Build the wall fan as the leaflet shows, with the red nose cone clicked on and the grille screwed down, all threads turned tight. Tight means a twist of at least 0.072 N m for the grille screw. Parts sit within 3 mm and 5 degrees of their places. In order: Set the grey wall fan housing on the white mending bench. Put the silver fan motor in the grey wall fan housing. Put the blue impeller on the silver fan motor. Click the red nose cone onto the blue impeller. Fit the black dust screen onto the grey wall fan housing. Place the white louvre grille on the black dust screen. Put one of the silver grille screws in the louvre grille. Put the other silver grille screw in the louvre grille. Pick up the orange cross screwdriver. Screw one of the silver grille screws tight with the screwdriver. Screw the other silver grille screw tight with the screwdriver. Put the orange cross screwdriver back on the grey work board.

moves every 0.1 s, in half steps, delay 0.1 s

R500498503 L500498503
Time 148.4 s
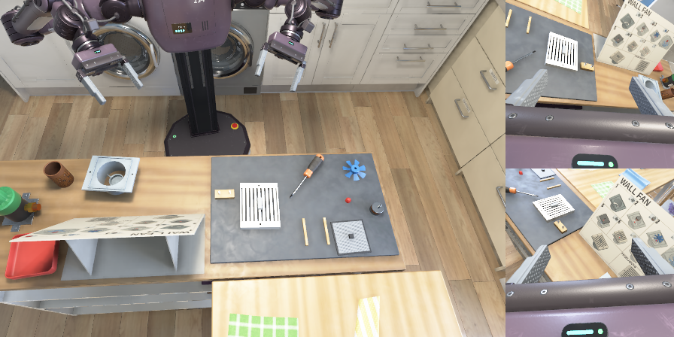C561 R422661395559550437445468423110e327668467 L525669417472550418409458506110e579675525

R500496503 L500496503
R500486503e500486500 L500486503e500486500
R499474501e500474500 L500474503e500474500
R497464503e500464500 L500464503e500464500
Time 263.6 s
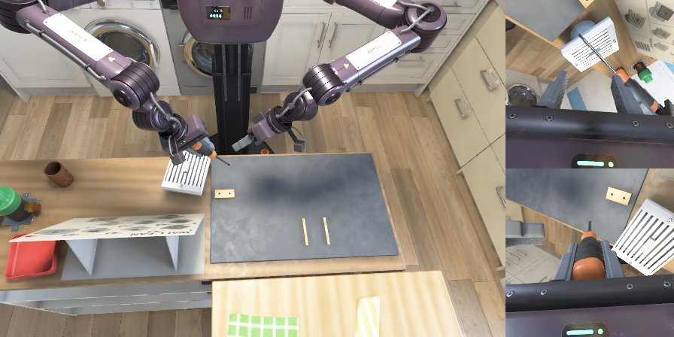C561 R476683365541590517418544465029e389599399 L501686374435576500446454430058e607617417

R423488465482456530500 L472510504463546495500
R425488465481456529500 L472512504463546498500
R428488465478458526500 L472512504462546502500
R437488468479462522500 L472514504463546504500
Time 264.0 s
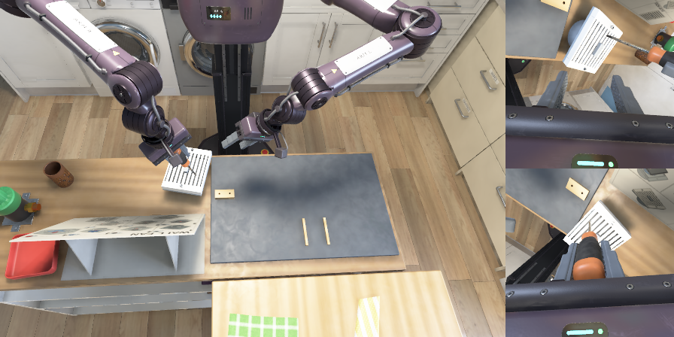C561 R459681357515598513428520434029e396588397 L495689374437577502426440469058e602616412

R447490472482468519500 L472514504463546504500
R458492477485476513500 L473516502465548502500
R473494485489482509500 L473518502463548501500e470494474
R484496493493490504500 L472522504462546500500e467490471
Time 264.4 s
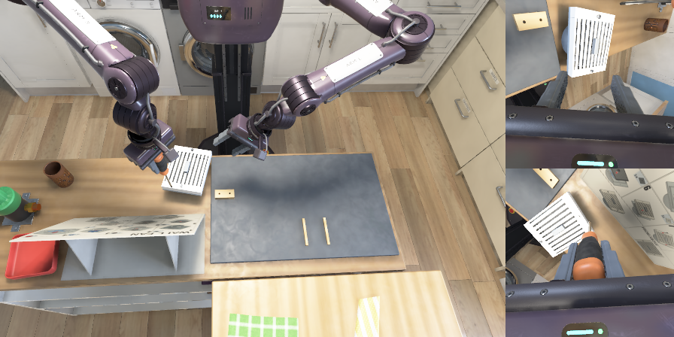C561 R449679351502600502443503418029e398583399 L488693374436577504424436515058e597616407

R493496499497496503500e507492498 L473522502463546501500
L475520504463546504500
R503498503 L475520504463546507500
L475524504463544507500
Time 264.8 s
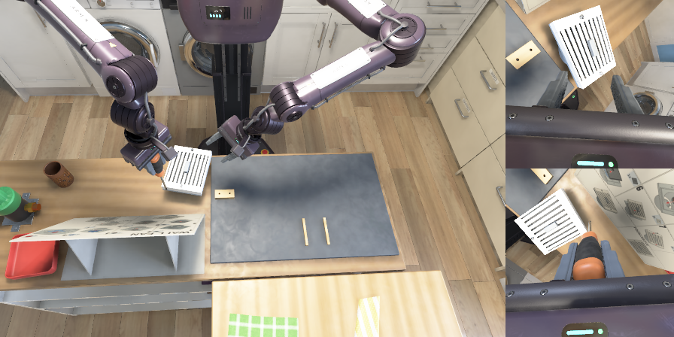C561 R447679350500600500445500416029e398581400 L481699375436577505441447562058e589615401

L476522502466540507500
L477522503469538507500
L477522503468536505500
L479522502469534507500
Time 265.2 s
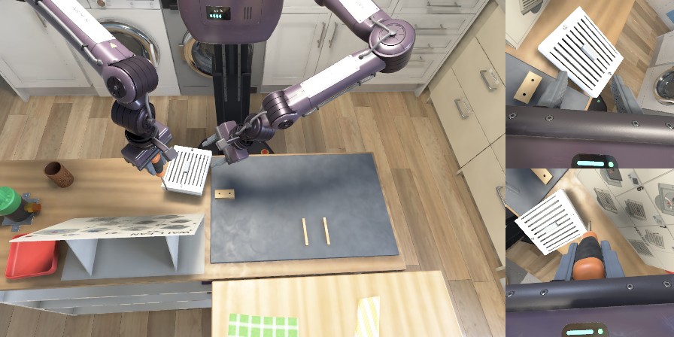C561 R447679350500600500445500416029e398581400 L477704374434575506463462585058e585616399

L480522503471532508500
L480520503471532511500
L479520502471532514500
L480520503473532513500
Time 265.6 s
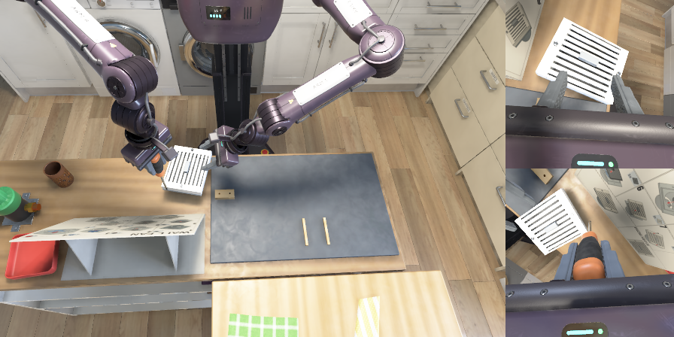C561 R447679350500600500445500416029e398581400 L471709374430571506492484598058e579619396

L482518505476530516500
L483514503481524515500
L489510503486516512500
L494504503493510507500
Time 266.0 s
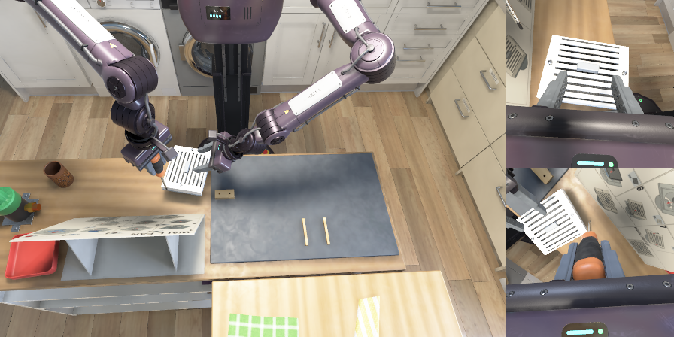C561 R447679350500600500445500416029e398581400 L467713375425565510512499599058e576623395

L500502503497504503500
hold
hold
hold
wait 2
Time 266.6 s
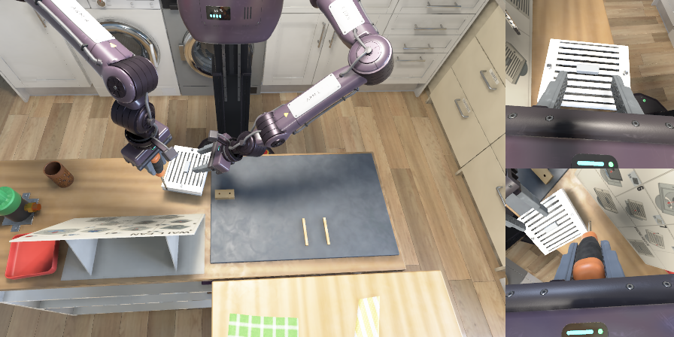C561 R447679350500600500445500416029e398581400 L467713375424564510514500599058e576623395

R502498504
hold
R503498503
R503498503
hold
R502498504499498499500 L499500501
R503500506499490499500e498510496 L486514503
R506500508500478500500e500516492 L470528505500502500500
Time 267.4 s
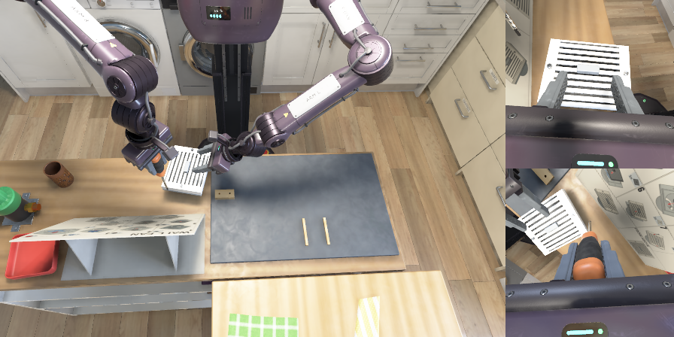C561 R448679350500600500448500414029e398582400 L466715375424564510514500599058e574624395

R509502511500464500500 L463532504
R510502512500454500500 L463530504
R513502515500448500500 L470526505
R515502517500446500500 L480520506
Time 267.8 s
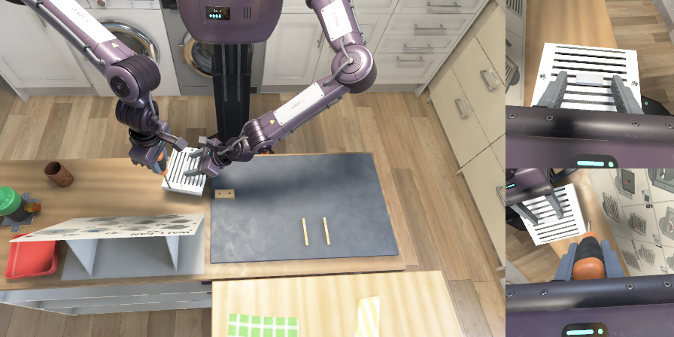C561 R449680352500600500474500403029e398582399 L458721375424564511515500599058e568629393

R515502517499446501500e507508493 L490510505
R515504517499448501500e505512491
R515504517500448500500
R515502514500446500500
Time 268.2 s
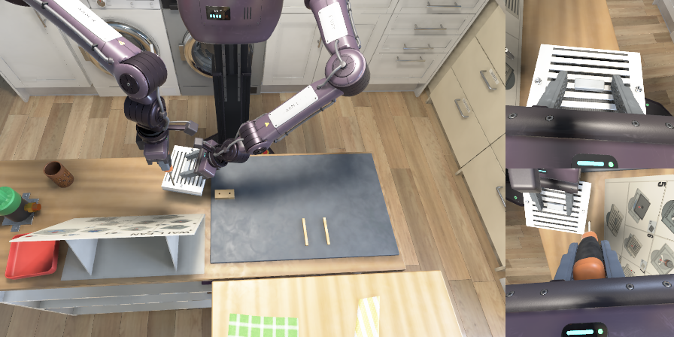C561 R452681356500600500520500402029e398583399 L456723375424564511514500599058e565632393

R515502514500450500500
R512504514500454500500
R509506511500462500500
R509508508500474500500
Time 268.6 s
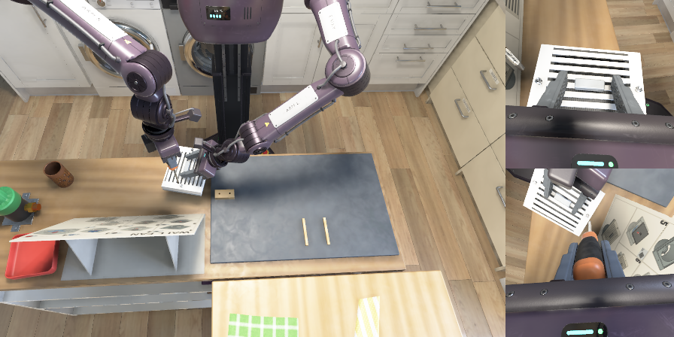C561 R455683358500600500553500415029e400582398 L456723375424564511514500599058e565632393

R504514507500484500500
R503520506500492500500
hold
R503502503
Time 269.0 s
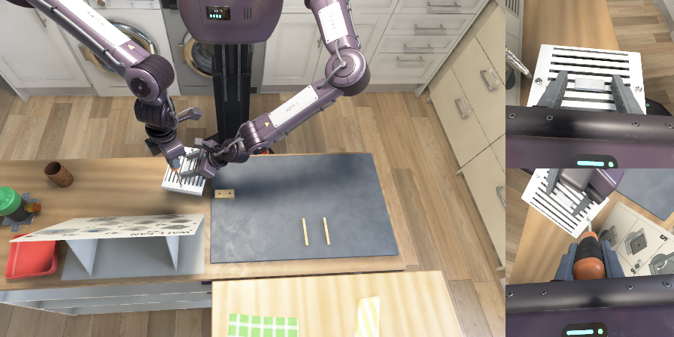C561 R455686358500600500560500420029e400583397 L456723375424564511514500599058e565632393

hold
hold
L502498504500500500460
R500498503 L501498501500500500460
L501498501500500500460
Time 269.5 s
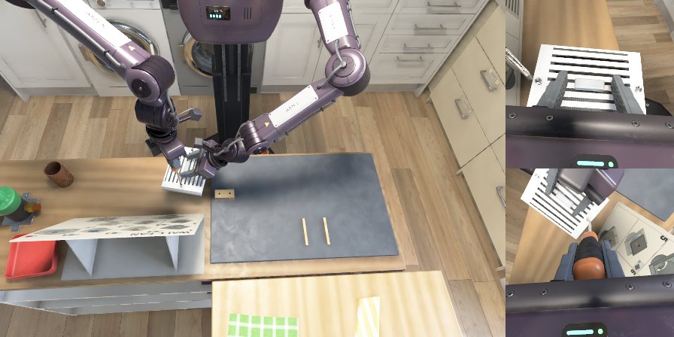C561 R455686358500600500560500420029e400583397 L456723376424564511514500599058e565632393

hold
L502498504500500500460
L503498503500500500490
L501498501500500500490
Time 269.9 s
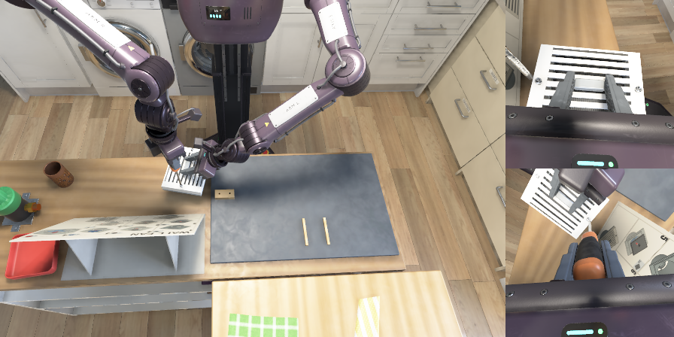C561 R455686358500600500559500420029e400583397 L456723376424564511514500599039e565632393

L501500501500500500490
L501502501
L503504503
L503506503
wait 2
R500506506500486500500
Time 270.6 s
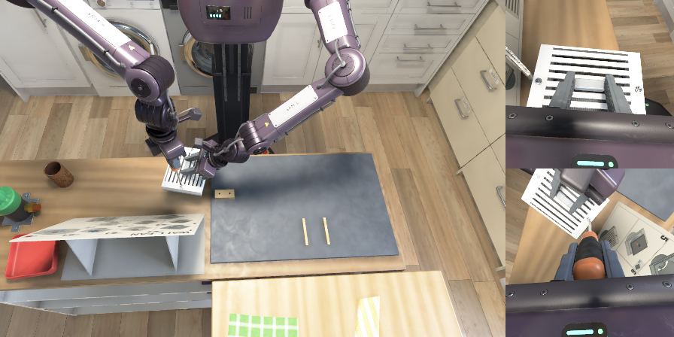C561 R455686358500600500559500420029e400583397 L456723375424564511515500599039e564632393

R499512510500470500500
R499512507500466500500
R500508503500470500500
R501508501499482501500
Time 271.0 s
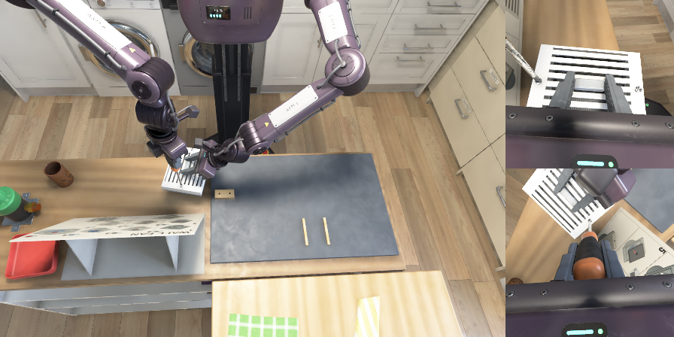C561 R455689359500600500573500431029e401583397 L456723375424564511515500599039e564632393

R501506501499500501500
R501504501500544500500
R501504501501588499500e486538492
R500504500501606499500
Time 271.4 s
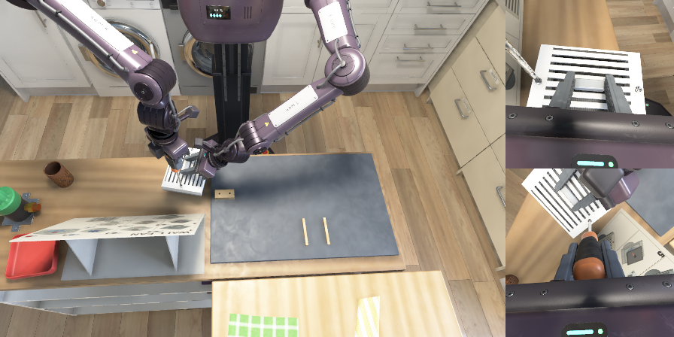C561 R455690359499600500561500421029e400586396 L456723375424564511514500599039e564632393

R500504500500610497500
R500506500499612499500
R500506500500610500500
R500504500500610500500e498512496
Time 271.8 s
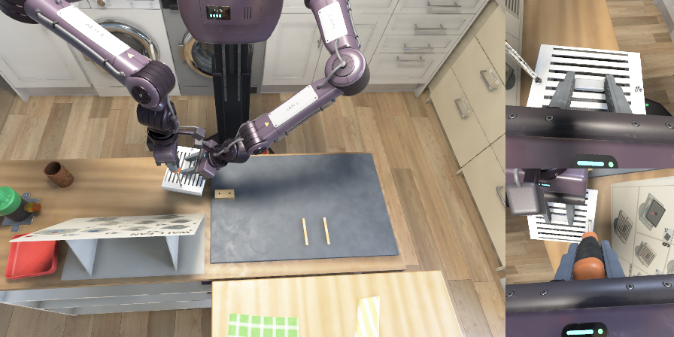C561 R455690359500600500483500401029e397592395 L456723375424564511515500599039e564632393

R499504501500610500500
R499504501500610500500
R499504501500610500500e497516497
R497504503500610500500
